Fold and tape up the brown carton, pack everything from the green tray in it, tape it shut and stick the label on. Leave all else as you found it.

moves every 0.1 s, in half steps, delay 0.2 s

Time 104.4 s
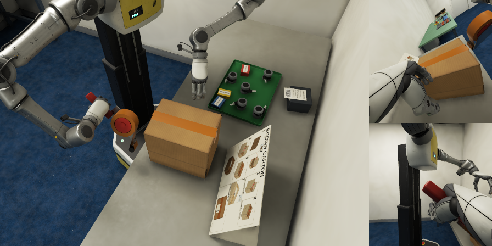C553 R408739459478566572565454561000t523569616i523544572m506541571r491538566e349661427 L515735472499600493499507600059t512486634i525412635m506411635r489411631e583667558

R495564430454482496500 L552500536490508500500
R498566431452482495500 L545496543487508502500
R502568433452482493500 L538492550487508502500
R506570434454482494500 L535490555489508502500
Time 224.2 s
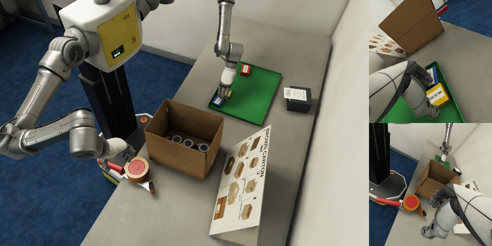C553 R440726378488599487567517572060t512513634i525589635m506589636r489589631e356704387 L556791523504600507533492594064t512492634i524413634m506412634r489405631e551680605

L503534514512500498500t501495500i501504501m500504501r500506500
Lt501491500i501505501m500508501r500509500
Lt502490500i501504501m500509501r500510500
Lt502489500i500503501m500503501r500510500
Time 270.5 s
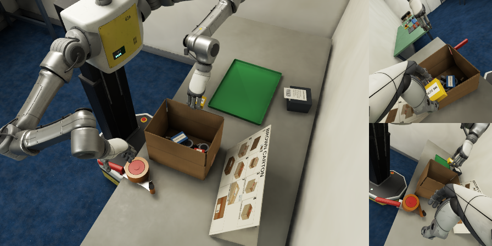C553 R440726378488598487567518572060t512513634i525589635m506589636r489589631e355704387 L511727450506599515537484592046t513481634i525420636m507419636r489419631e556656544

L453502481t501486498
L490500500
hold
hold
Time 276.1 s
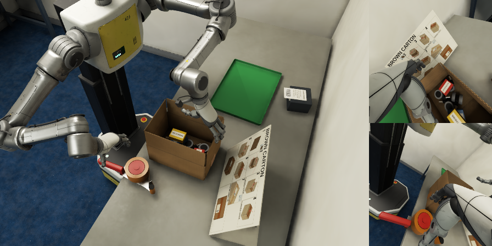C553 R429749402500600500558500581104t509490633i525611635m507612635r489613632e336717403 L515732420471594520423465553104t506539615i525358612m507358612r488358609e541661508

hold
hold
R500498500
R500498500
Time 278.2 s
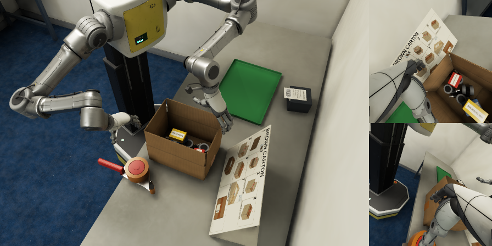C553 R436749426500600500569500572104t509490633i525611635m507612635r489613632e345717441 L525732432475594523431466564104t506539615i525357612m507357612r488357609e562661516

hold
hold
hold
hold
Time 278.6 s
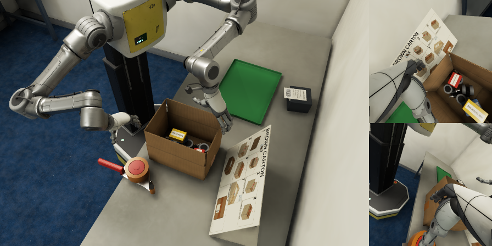C553 R437749427500600500569500572104t509490633i525611635m507612635r489613632e345716441 L525732433475594523431466564104t506539615i525357612m507357612r488357609e562661517

hold
R519496517500496500500 L496526508500496500500
R538496529500494500500 L493552511500494500500
R541496532 L494558508
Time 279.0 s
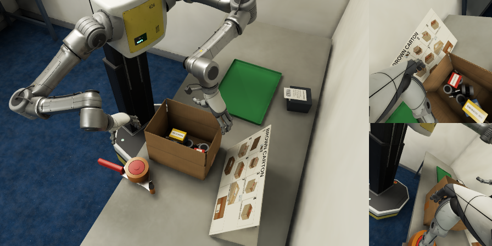C553 R437749427500600500569500572104t509490633i525611635m507612635r489613632e345716441 L525732432475594523431466564104t506539615i525357612m507357612r488357609e562661516

R536498530 L494546506
R533498520 L486532509
R531498508 L479520512
R529496498500498500500 L475508513
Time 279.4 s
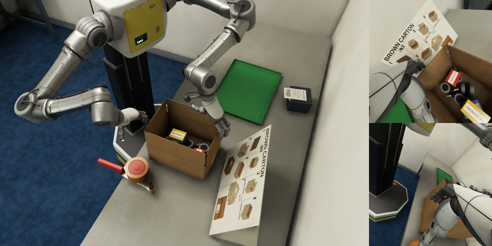C553 R446749433500600500567500574104t509490633i525611635m507612635r489613632e350718437 L523744434474594523429465562104t506539615i525357612m507357612r488357609e562668515

R531496491500496500500 L474500516
R530500487 L474498516
R530502487499498498500r499501499 L471500514i500502501e490496491
R528502490499498498500 L471502514
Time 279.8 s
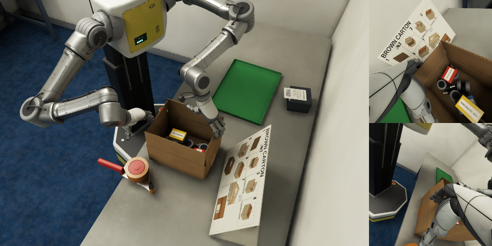C553 R452749432499600500566500575104t509490633i525611635m507612635r490612632e357720432 L518746436474594523429466562104t506539615i525356610m507357612r488357609e562670515

R530506487499498498500 L471506514i501504504
R530508487499498498500r496504499 L469508515i501506505m500501501
R528510488498498501500 L469510515498500501500
R526514489r495505499 L468516518494502496500i502507505
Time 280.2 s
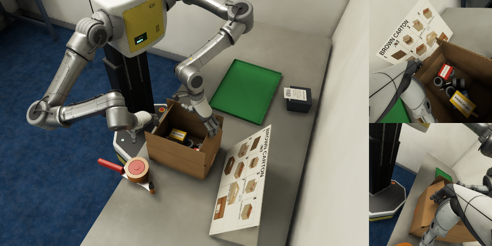C553 R458751429500600501563500577104t509490633i525611635m507612635r492610632e363721429 L512748438474594522429466561104t506539615i524354609m506356611r488357609e560670513

R526516491499500498500r494505499 L466524518490502489500i502508505m501502501
R525518491499498498500r494505499 L465536521485502482500i503508505
R520520491r494504500 L468546522479502476500i502508505m501502501
R518522491498498501500e527522497 L469550521475502473500i502507505e468530475
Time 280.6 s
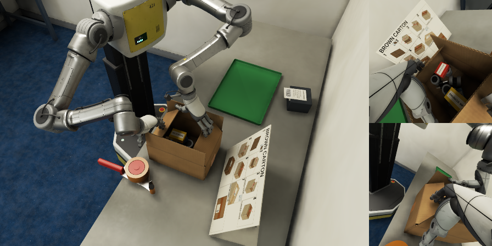C553 R463753426500600500562500578104t509490633i525611635m507613635r490613631e370724427 L507751440478596518427472562104t506539615i524355610m506356612r488357609e558672512

R518520491r496501500 L472552518478502474500m500501501
R512498492496500501500r498500500 L481544513486502486500i501506505
R505474490495502504500r498499500 L488534508
R502452487492504507500r499497501 L492530507500500500500m500499500
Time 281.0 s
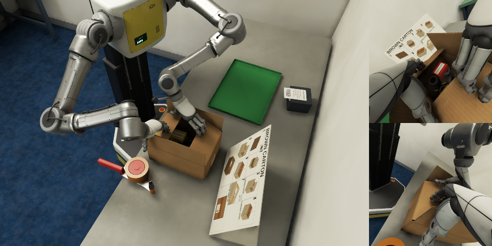C553 R468758424500600500560500580104t509490633i525611635m507613635r486617631e375727426 L501763443499600501424499565104t506539615i525358612m507358613r488357609e552678507

R502438482490504508500r500497501 L491528505
R504426475490504508500r503498501 L491530505i500504503
R508420468489504510500r503499500 L491532505i500503502m500500499e487520494
R519432453484506514500 L493530505
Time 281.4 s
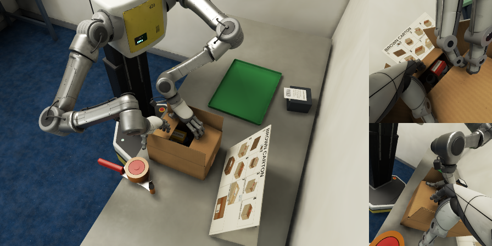C553 R468747419495600494561508579104t509490633i525611635m507613635r486614631e377721422 L500768444499600500424500565104t506540614i525359613m507357613r488357609e550683505

R536452439481506517500e564444458 L495524504m500501500
R545464429479508518500e568436459 L495518504i501502501
R546472426477508519500e570434465 Li501501501
R546474426477508519500e572436470
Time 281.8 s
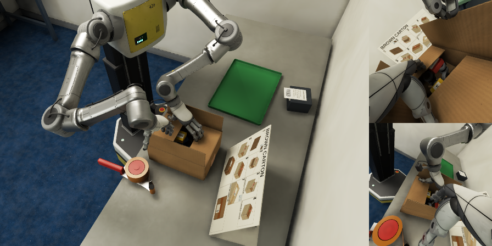C553 R472735409485598484563521575104t509490633i525611635m507613635r488613631e387709413 L499772444499600501424498565104t506540614i525360613m506357611r488357609e549686505

R544476433478506516500e568436476 Li500499500m501501501
R528484460484504510500e544458487 Li500499499m501502501
R509494488e518486496 Li500499499m501502502
R498498501e502498499 Li500499499
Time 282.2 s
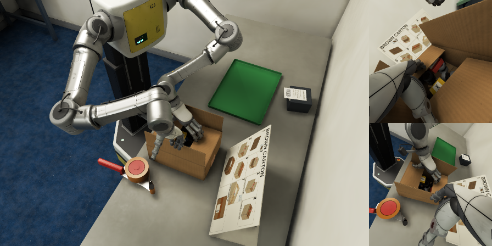C553 R483729391469590470562543565104t509490633i525611635m506613635r488613631e402695407 L499772444499600501424498566104t506539614i525360614m506356611r488357609e549686505

Li500499499
Li500499499
Lm501503502
L498506505
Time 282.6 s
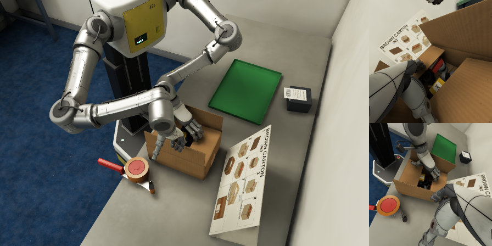C553 R483729390469590468563544564104t509490633i525611635m506613635r488613631e403692406 L498772444499600501424499566104t506539615i525359612m506356612r488357609e549686505

R501500504
Lm501503502
hold
hold
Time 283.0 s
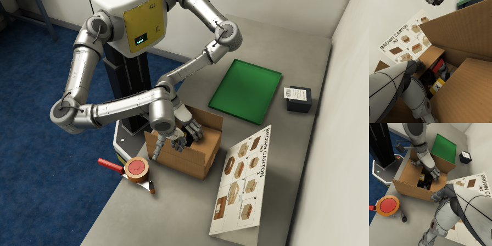C553 R483729390469590468562544564104t509490633i525611635m506613635r488613631e403692406 L499772444499600501424499565104t506539614i525358612m506357612r488357609e549686505

R499516504
R500534506
R500534506
R502526506 Lm501504502
R506516517
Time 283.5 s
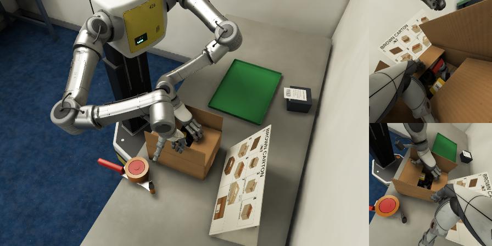C553 R483732390469590468563544564104t509490633i525611635m506613635r488613631e403695406 L499772444499600501424499565104t506539615i525358612m507357612r488357609e549686505

R510506528501500497500 L497508503t500499500
R512502534
R512504534501498497500
R514506533503498497500
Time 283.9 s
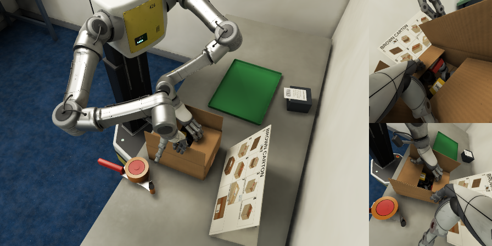C553 R484737394470590469563544564104t509490633i525611635m506612636r488613631e403697407 L499772444499600501424499565104t506540614i525358612m507357612r488357609e549686505

R511510532504500499500m501503499 Lt500500499
R509514533507504495500m502505499 L498508505
R507520532511506490500m502506499
R502526529514510485500m502507498
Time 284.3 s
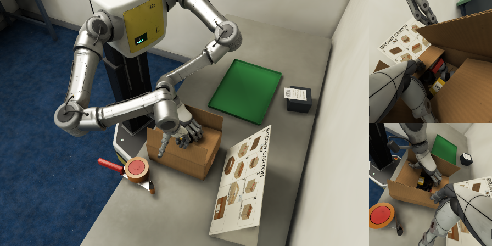C553 R487739400471591470564541565104t509490633i525611635m505608636r488613631e404699407 L498772444499600501425499566104t506539615i525358612m507358612r488357609e549686505

R499530526516512484500m501507498
R498530524517512481500i501505498m501506499 Lm500502503
R497534520518514479500i502507498m500502500 L499508503t500501499
R494536519516514479500i502509497m500498501
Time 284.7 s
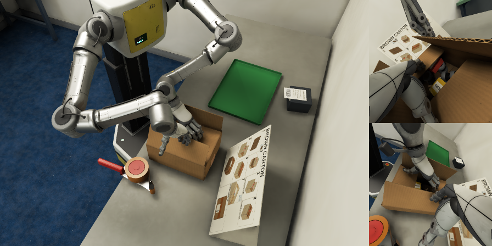C553 R488744406479596481572528563104t509490633i524608636m507614635r488613631e399705409 L498773444499600501425499566104t506539615i525358612m507358612r488357609e549686505

R494536519514514480500i502510497m499497501 Lm500502501
R495536521513518483500i502510497 L498508505
R495534521510522486500i502510497 Lm500501500
R496520514506516492500m500499500 L498508505
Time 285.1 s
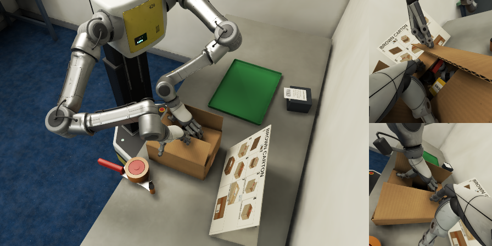C553 R488751410494600495581508557104t509490633i524609636m507614635r488613631e389712414 L498773444499600501425499566104t506540614i525358612m507358614r488357609e549686505

R498508507i501507497 Lm499500500
hold
hold
R498512511501510496500i500504499 Li500501502m500502502r500502502
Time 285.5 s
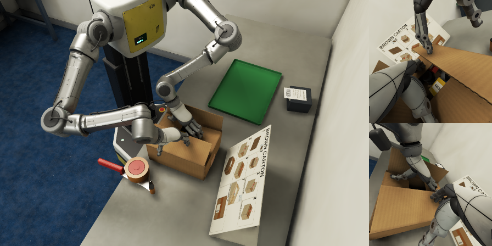C553 R487756413501600501588499548104t509490633i525614634m506613635r488613631e383716417 L498773444499600501425498566104t506539614i525358612m507358613r488357609e549687505

R494524519503522490500i500503499 L498500505t500496502i500505505m500505505r500505505
R490530520505528490500i500501500 L498462505t501492505i500508508m500508508r500508508
R492530520502528489500 L499420504t501492509i500510509m500512510r500510509e506448498
R495532517501524491500i500498501 L503396501t501489509i500511509m500512510r500511509e508430499
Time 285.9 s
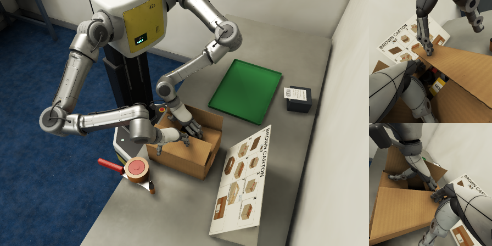C553 R487758414505600502591495541104t509490633i525617633m506613635r488613631e378719420 L498772444499600501425498566104t506539615i525360614m507358614r488359611e549686505

R494536513502520493500i500497501e491524518 L501392502499502498500t501488506i500511508m500511508r500511508e510426505
R496538508501516496500i499496501e485534531 L497404510500510500500t501488505i500511508m500511508r500511508e514434510
R496538506499510498500i499497501 L491422518500520500500t501493503i500511507m500511507r500511507e519442517
R498528505500506500500m498497501 L488448526500530500500i500511506m500511506r500511506
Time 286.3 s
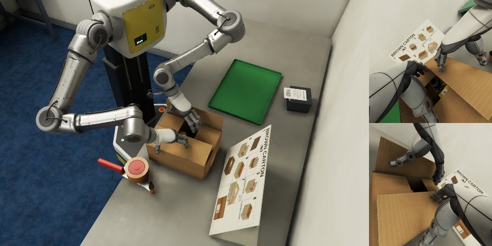C553 R486764418514599504596486524104t509490633i526615634m507614635r488613631e371726427 L498753445500600500425500566104t507526626i525373626m507373627r488373622e551673506

L485474531502536499500t500499500i500511505m500511504r500511504
Rm498495502 L485484531500538500500t500497501i500510503m500511502r500510502
L485488529500538500500t501495503i500510502m500511501r500510501
Rm498494502 L483490531500536500500t501494503i500509500m500510500r500510500
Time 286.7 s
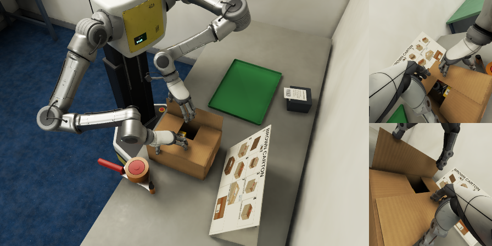C553 R486768418518598503596481519104t509490633i524613634m507616634r488613631e369730431 L495741450500600500440500580104t508518629i525387634m507387635r489387631e556664510

Ri501499500m498494502 L483490531501536502500t501492503i500509500m500510500r500510500e521486522
Rm498494503 L483490531501538502500t501490502i500509500m500505500r500505500
L483496529500536500500t502490501i500504500m500505500r500505500
Rm498493503 L485526522500530500500t502490501i500503500
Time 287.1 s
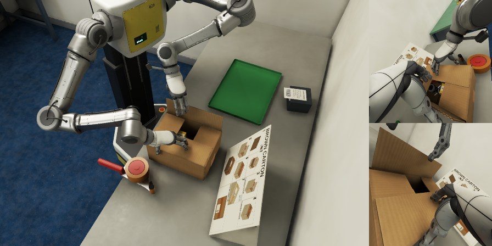C553 R486768418519598503596481519104t509490633i525613635m507615634r488613631e369730431 L491738456500600499465501594094t509511633i525400636m506401635r489401631e561661515

L486550509501522502500t502490500
L485540486501512502500t500499500i500499500
Rm498493502 L484518466t500484500i499509499m500506499
Rm497493502 L480510456t500500499i500500499m500501500e471504472
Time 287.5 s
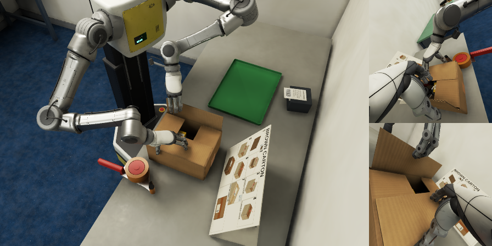C553 R486768419519598503596481519104t509490633i525612635m507614635r488613631e369730431 L488743460500600499488501599076t511497634i525406636m506406635r489405631e564666517

L480516456t500497500i500501500m500501500r500501500
Rm497492502 L481522458t500497500i500496500m500497500
L482530462m500498500
L485538465t502490500
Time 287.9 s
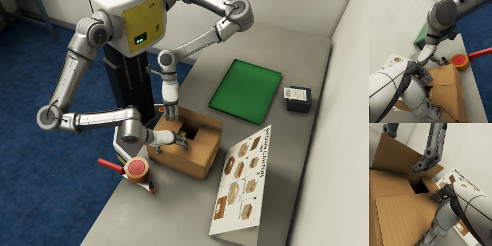C553 R486768419519598503596481519104t509490633i525612635m506614635r488613631e369730431 L484747452500600500490500599074t511499633i525408635m506408635r489406631e559668512

L487544470t502489500
Rm498491502 L492550477t502490500e479540484
L497552484t501492501
L499554492t501493501
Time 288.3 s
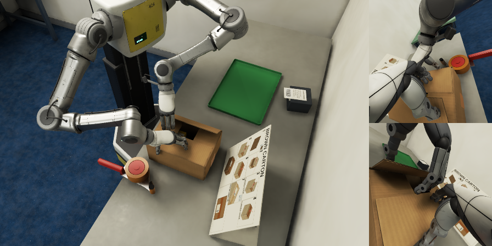C553 R486768419519598503596481520104t509490633i525612635m506614635r488613631e369730431 L480754444500600501490499599072t511494633i525407635m506407635r489406631e553674507

L501552497t501493501
Rm498490502 L502534499
Lt501496501
hold
